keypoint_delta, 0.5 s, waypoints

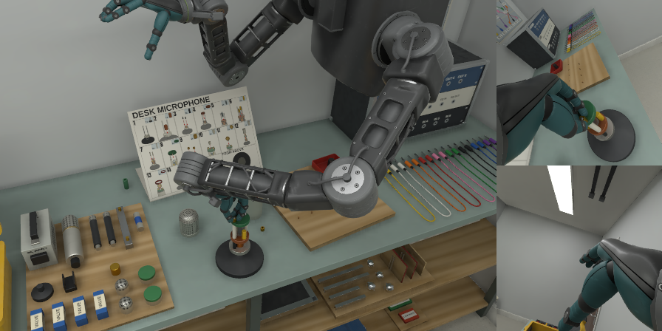R -251 380 926, -57 57 -59, -59 -79 -19, 96, tips 15 -12 123, 21 106 124, 4 106 125, -13 107 122. L -23 825 828, 0 100 0, -77 0 -63, 2, tips 15 -37 124, 24 -57 125, 6 -50 124, -10 -43 56. Base. Camera 1009, 1 62 78, 100 -2 0

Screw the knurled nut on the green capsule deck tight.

R500500500t500500500 L502499500501499477496499522t500507500i500494500m500486501r500502505 B500500500
